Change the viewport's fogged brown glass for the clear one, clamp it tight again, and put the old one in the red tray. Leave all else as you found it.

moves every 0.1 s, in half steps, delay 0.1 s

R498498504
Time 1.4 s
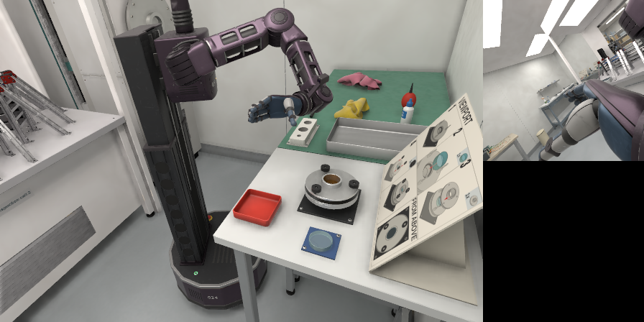C533 R510567402472509404407473525080t513490603i518589604m503590605r489590602l476588586e524532486

B500497496
B501488487
R497500499 B501475475
B501463463
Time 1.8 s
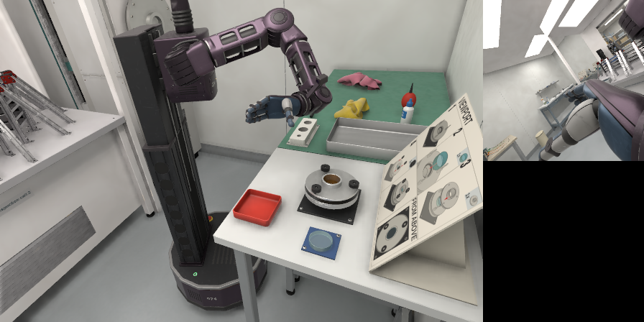C533 R507566396469508405408473528080t513490603i518589604m503590605r489590602l476588586e523532479

B501453451
R496502491 B501446443
B501441438
B501439437
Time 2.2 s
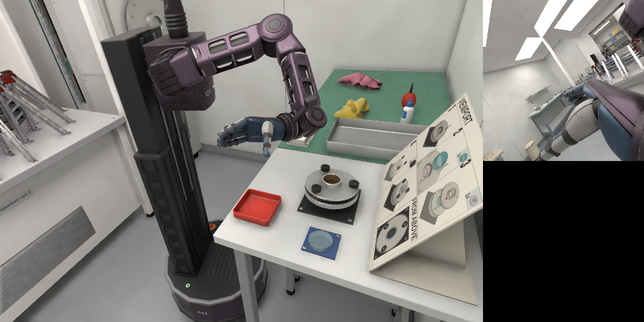C533 R487567364454509411413473542080t513490603i518589604m503590605r489590602l476588586e515532444

B501441439
B501444442
B501452450
B501460458
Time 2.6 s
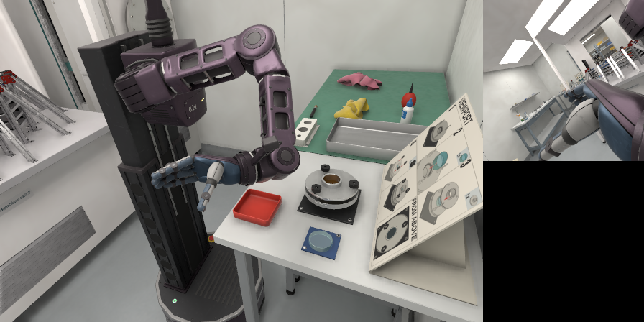C533 R460567334440509420421473556080t513490603i518589604m503590605r489590602l476588586e502532409

B501472470
B501485484
hold
hold
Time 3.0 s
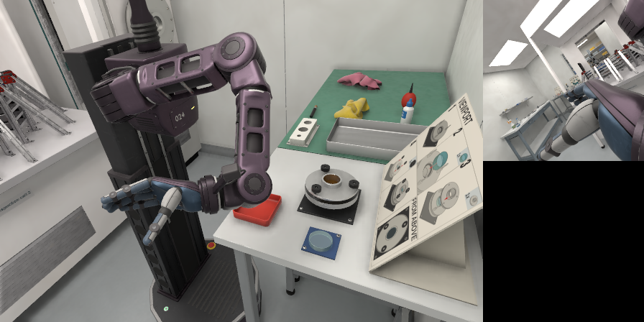C533 R450567325436509424425473560080t513490603i518589604m503590605r489590602l476588586e496532398

hold
hold
hold
hold
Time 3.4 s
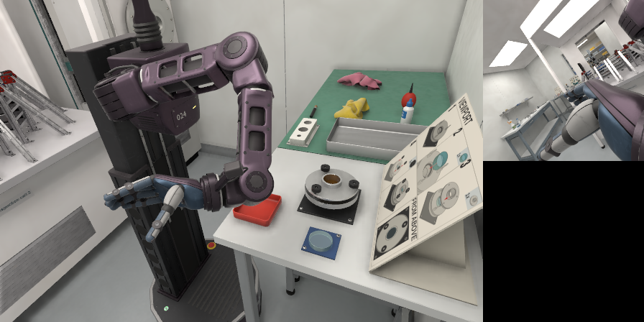C533 R451567325436509424425473560080t513490603i518589604m503590605r489590602l476588586e496532398

hold
hold
R499502503
R498514501e499516498
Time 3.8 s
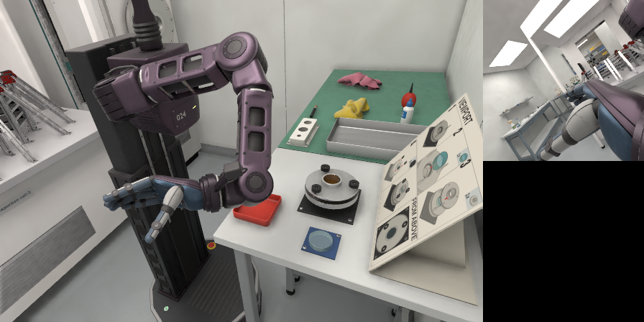C533 R451567325436509424425473560080t513490603i518589604m503590605r489590602l476588586e496533398

R498532501e500532500
R499548503e500548500
R499558503e502556499
R501558504e502556499
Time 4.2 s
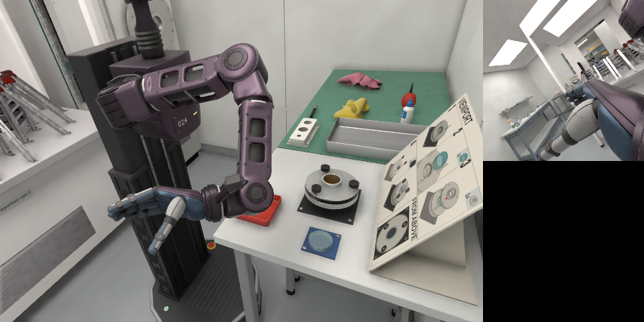C533 R451575325436509424425473560080t513490603i518589604m503590605r489590602l476588586e496541397

R499548503e500550500
R499542503e500544500
R498542504e500544500
R498540504e500542500
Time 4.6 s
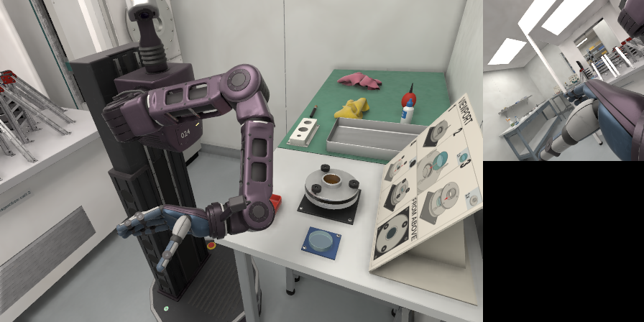C533 R450585325436509424425473560080t513490603i518589604m503590605r489590602l476588586e496550397

R499538503e498542501
R499528503e498534504
hold
hold
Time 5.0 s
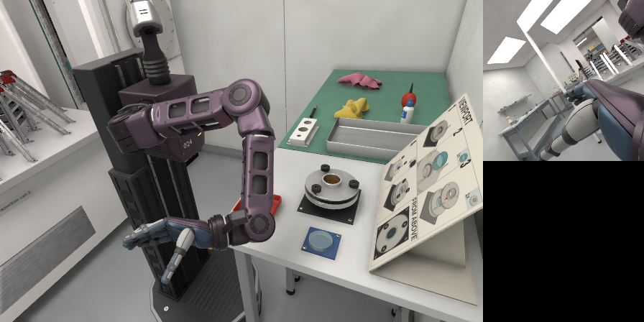C533 R450591325436509424425473560080t513490603i518589604m503590605r489590602l476588586e496556398

hold
hold
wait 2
Rr500498500
Ri501500500m501500500r500479500l501492504
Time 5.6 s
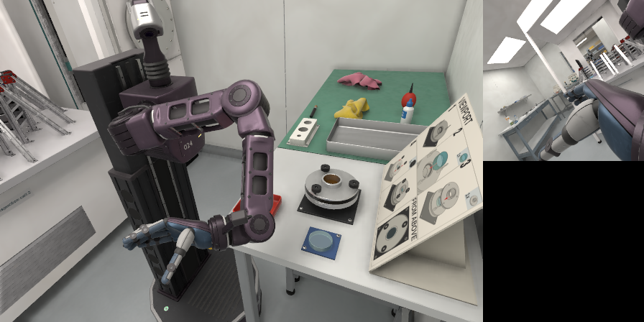C533 R450591325436509424425473560080t513490603i518589604m503590605r489590602l476588586e496556398

Ri502500500r501453487l503466504
Rm502500500r502450465l506447486
Rr502466454l505455465
Rr501489468l503478463
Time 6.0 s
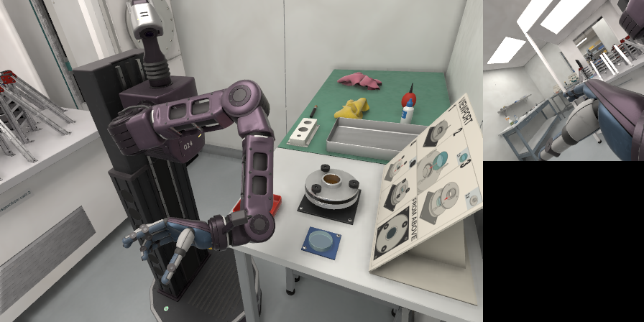C533 R450591325436509424425473560080t513490603i520589604m505590605r491538580l481543584e496556398

Rr501498486l500497477
Rr500500496l500501491
hold
R499490498499500503500l501500498
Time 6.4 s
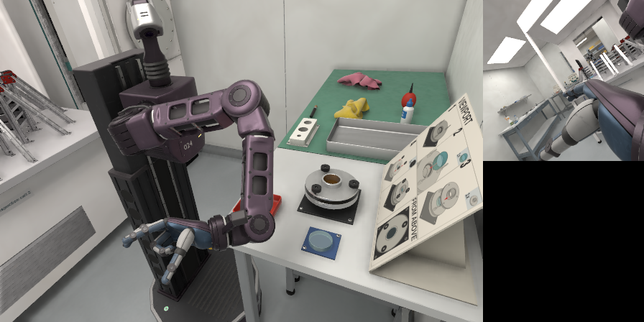C533 R450591325436509424425473560080t513489603i520589604m505590605r492534557l482533552e496556398

R493470486501502509500
R485442471503504519500l500500499e499504488
R476408461506506530500e499506484
R472376456508512540500e499510484
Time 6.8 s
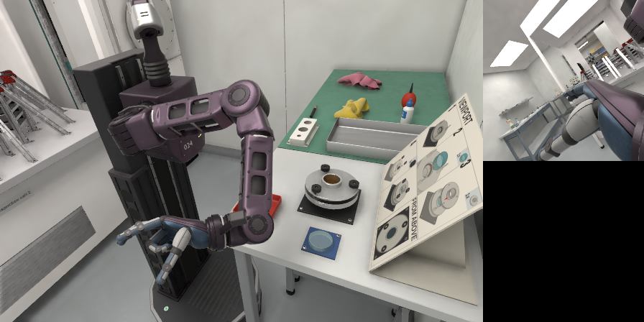C533 R449584321434505425428466561080t513489603i520589604m505590605r492534556l482533550e496557396

R470346460509518549500e497508478
R472324473510528554500e496512473
R480308492509536559500e496510476
R488300515507546560500e495510475
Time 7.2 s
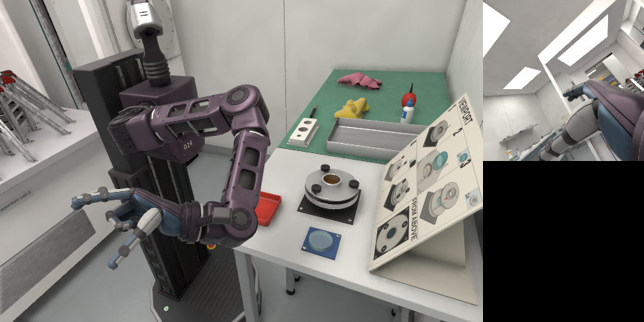C533 R443554314425488434451443566080t513489603i520589604m505590605r492534556l482533550e495558391

R500304536506552559500e495510475
R514312556503558554500e496514476
R524334568498560547500e497514481
R532364572495556539500e497514481
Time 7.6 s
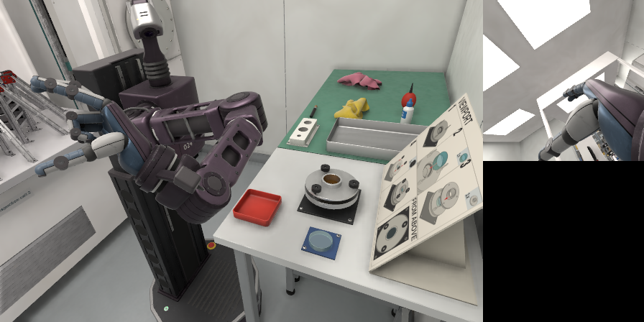C533 R443516322416462461499430571080t513489603i520589604m505590605r492534556l482533550e494559387

R534392568494548531500e497510485
R529422557494538523500e498510489
R520452540495526513500e498506494
R510476522
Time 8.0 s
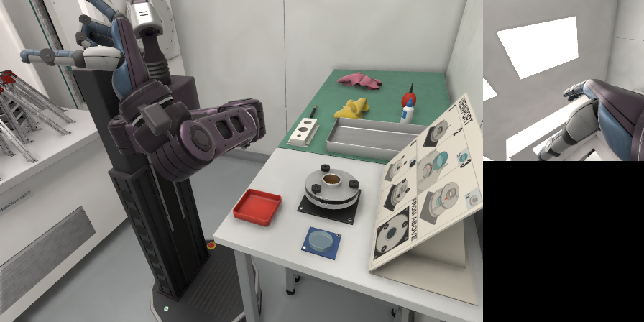C533 R450496335417445489534435568080t513489603i520589604m505590605r492534556l482533550e494560385

hold
R501500504499500503500
hold
R498500504
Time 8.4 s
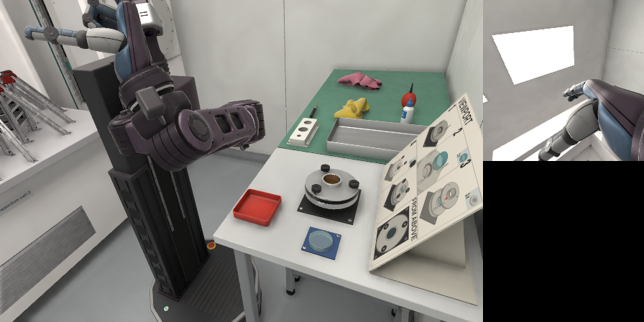C533 R450495336418444491536436568080t513489603i520589604m505590605r492534556l482533550e494561385

hold
R493496504498504501500
R484490508497514502500e493506478
R470482513495524503500e486516459
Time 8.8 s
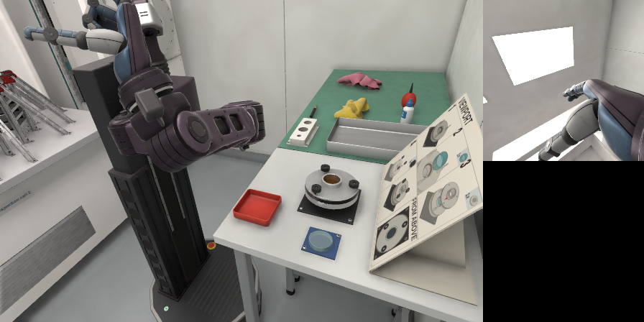C533 R450495336418443492538437568080t513489603i520589604m505590605r492534556l482533550e493561383

R460476520492536506500e479520444
R456470528490546510500e469524429
R459466540485554513500e456534414
R470460552482562517500e442538404
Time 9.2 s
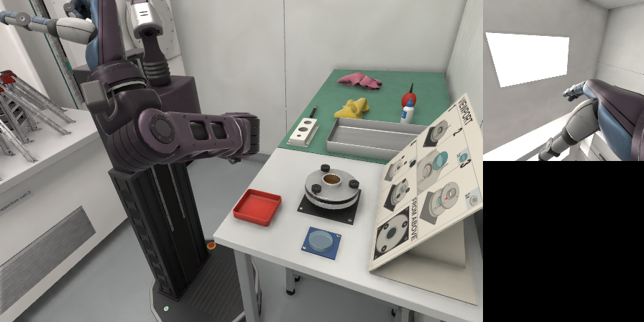C533 R442490340422440516556442559080t513489603i520589604m505590605r492534556l482533550e488566371

R489460566476568521500e431542402
R513466573474572525500e418544401
R542476576468572531500e403542404
R571494573463572535500e385546406
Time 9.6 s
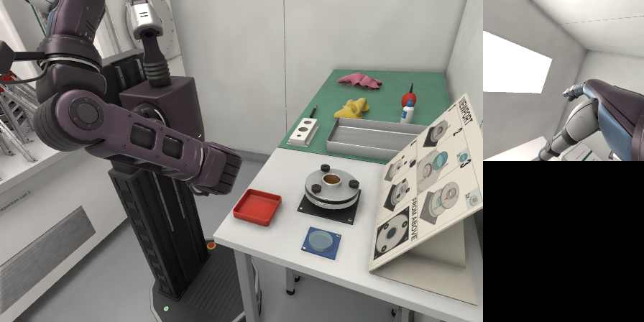C533 R443483353447436556585460534080t513489603i520589604m505590605r492534556l482533550e473574352

R596512563461568539500e379542418
R613534549460564541500e372534430
R623556535461560546500e371524442
R625578517462554547500e372516454
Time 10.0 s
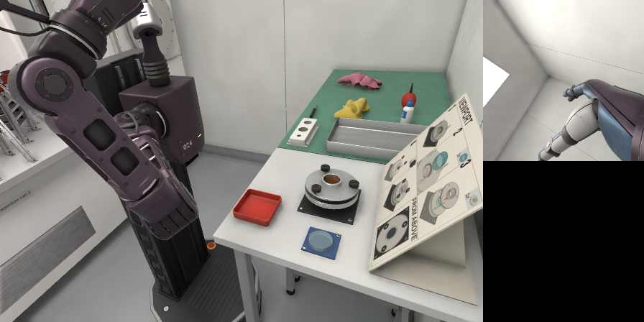C533 R463487365494446584599488500080t513489603i520589604m505590605r492534556l482533550e450580339

R614594500467546547500e381510467
R599602489468538546500e385502477
R579600480474532540500e401498485
R560592478478526535500e417492491
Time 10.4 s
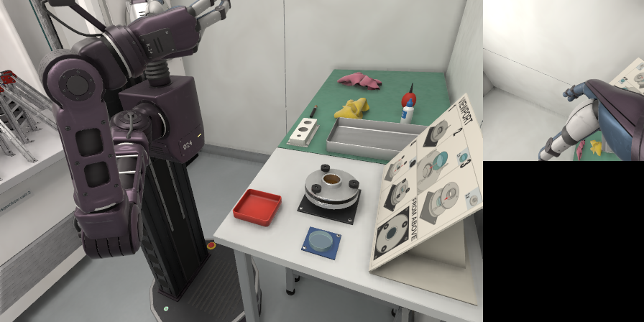C533 R485505365532470590595514471080t513489603i520589604m505590605r492534556l482533550e429581334

R543576481483518528500e442494496
R527554486487512521500e460492498
R514532493493508512500e476494500
Re486498500
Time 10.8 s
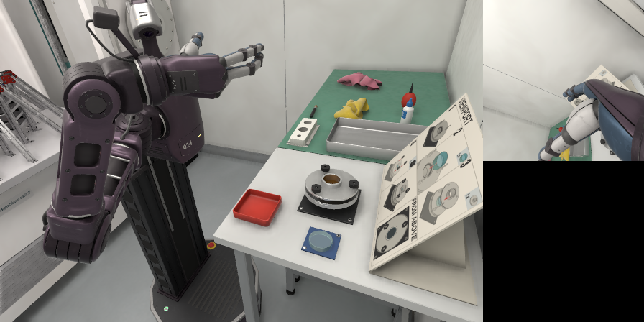C533 R493519361546485588587526459080t513489603i520589604m505590605r492534556l482533550e420580333

R501502502
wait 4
R501498504
hold
R502498506
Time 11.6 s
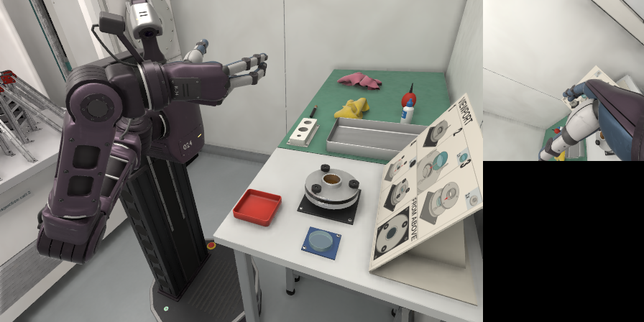C533 R493520360547486587587527458080t513489603i520589604m505590605r492534556l482533550e420580333

R501498504
hold
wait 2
R506502505499498503500
R515506512501496504500
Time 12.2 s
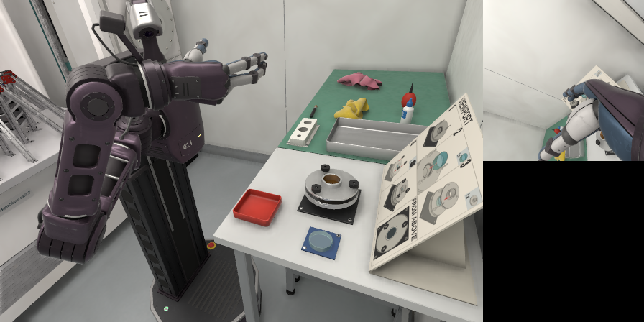C533 R493520361547486587587527458080t513489603i520589604m505590605r492534556l482533550e420580333

R528512520500492507500
R540520531500488510500e532496500
R554526543497484514500e542492501
R564534558497482517500e546488503
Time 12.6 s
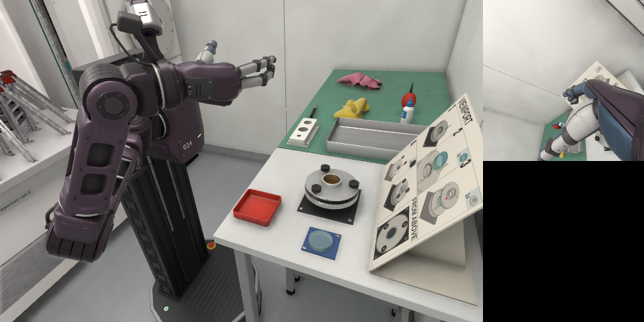C533 R499523364542488590587531463080t513489603i520589604m505590605r492534556l482533550e426579333

R574540573494480519500e562484506
R578544590489476522500e569476509
R581554605485474527500e579470514
R578560619479474529500
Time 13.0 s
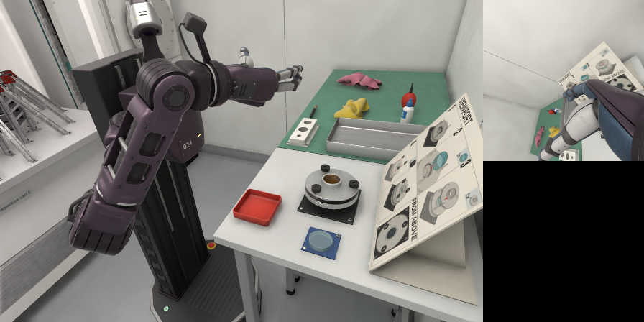C533 R512531379529498596587541474080t513489603i520589604m505590605r492534556l482533550e439575335

R573570629473474531500
R565580635465474534500e579438534
R555588632458478534500e570416539
R543596621452482533500e562408545
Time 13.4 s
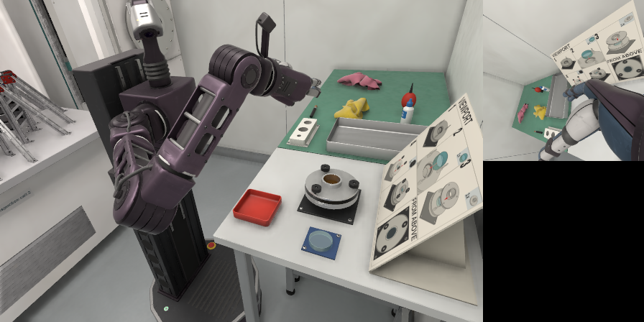C533 R526546402510520597581555480080t513489603i520589604m505590605r492534556l482533550e456565342

R533604606446484532500e568418558
R526606581440490529500e556416561
R521604556438494526500e548414567
R515600529435500522500e538414571
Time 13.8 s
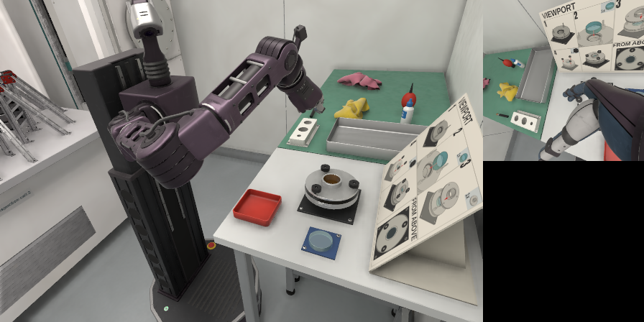C533 R532569421493557582570561463080t513489603i520589604m505590605r492534556l482533550e468549353

R512590504436502519500e529418572
R509576482438506516500e521426570
R510560464440508512500e514432568
R507544454443510509500e508440565
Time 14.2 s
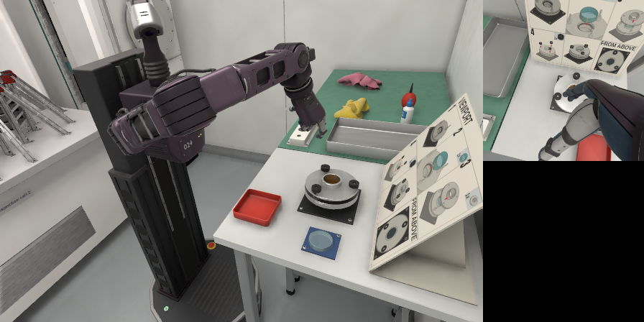C533 R534584419486581557563551442080t513489603i520589604m505590605r492534556l482533550e473535366

R506528448450512505500e503448558
R504516449456512503500e500456550
R505508453465510502500e499464542
R502502464474508501500e498474533
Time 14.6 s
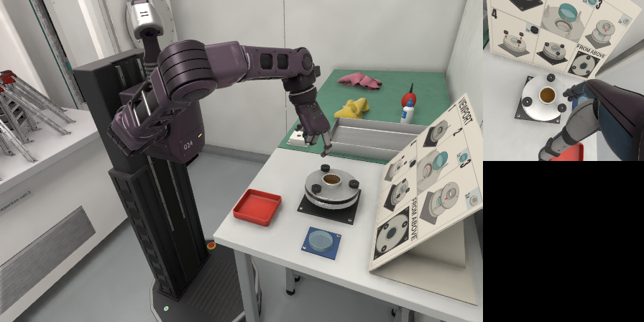C533 R535590407486595527556530423080t513489603i520589604m505590605r492534556l482533550e473526376

R501500477483504500500e497484521
R499498488490502500500
hold
hold
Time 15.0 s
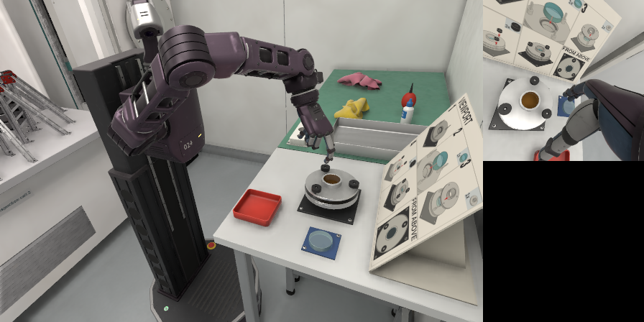C533 R536590403487597520554524420080t513489603i520589604m505590605r492534556l482533550e473524379

hold
R506522501t500506501i500492501m500493500
R512548497500502500500t500512501i500485501m500488500
R520574491t500512501m500488500
R523586487500504500500t500512500i500489500m500488500
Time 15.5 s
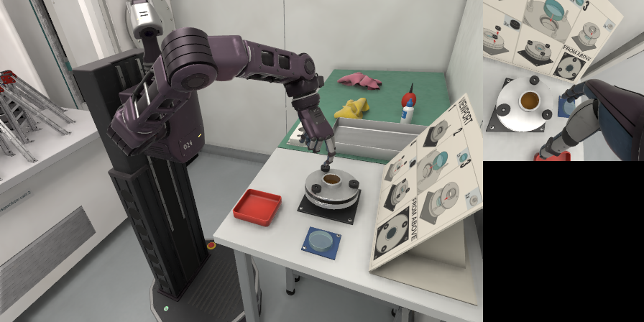C533 R537596402487597520554524419069t513498605i520578606m505581605r492534556l482533550e476528378

R519586489t500511500i500495500m500488500
R513578494t500506500i500495500m500495500e529552490
R506562498t500505500i500496500m500495500e523546487
R503550501t501515499i500492500m500494499r500500499l500500499
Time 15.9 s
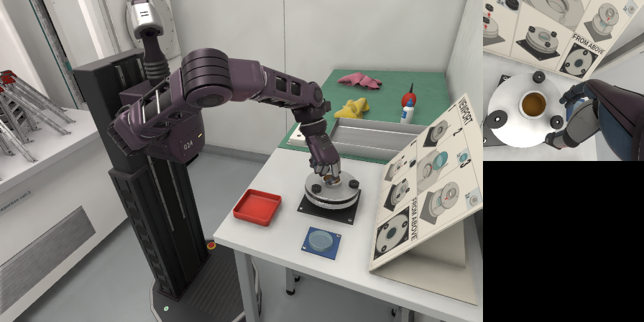C533 R541613400486597520553524419048t513509605i520569605m505570605r492534556l482533550e482538377

R499528503t500502500i500498500m500498500l501500500
R498512504t501520496i499490499m500489498r500500498l501500499
Rt499494500i500502500m500502500r500500501l500500501
Rr500500501
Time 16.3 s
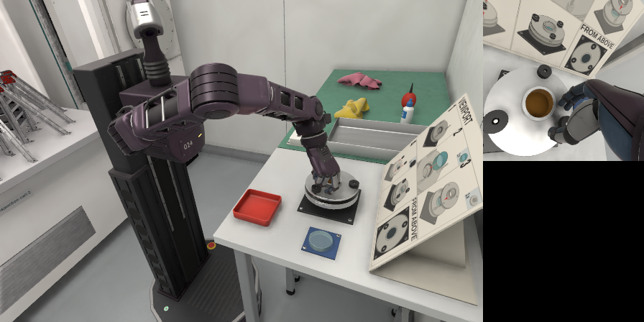C533 R541617400487597520553524419028t513521603i519562605m505562604r492534555l482533549e483540376

Ri501506500m500506501r500500501l500500501
hold
R493498497
R465498480e476496465
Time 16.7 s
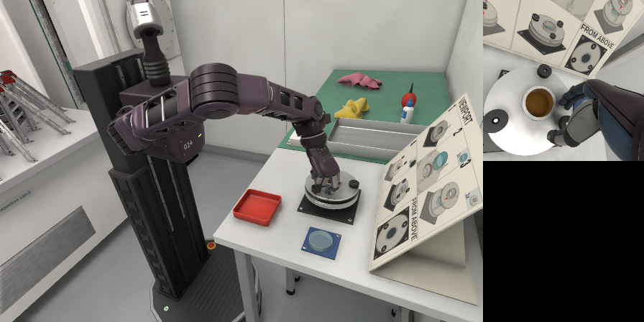C533 R541617400487597520553524419044t512511604i520567605m505568605r492534556l482533550e483540376

R436496466500502500500e458494442
R432496488e465492456
R451498524
R495498539
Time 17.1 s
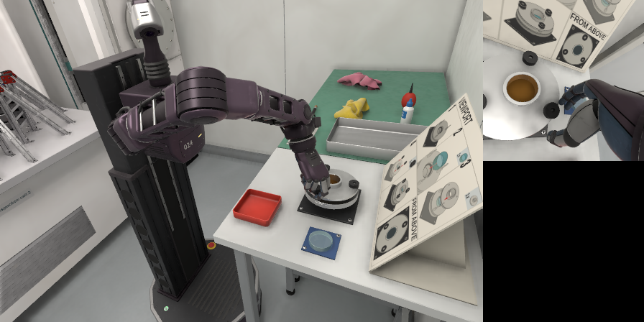C533 R530617398488597521552524418044t512511604i520568605m505568605r492534556l482533550e477538369

R532500534
R549500537
R550500546i502495500
R542500520i502491500
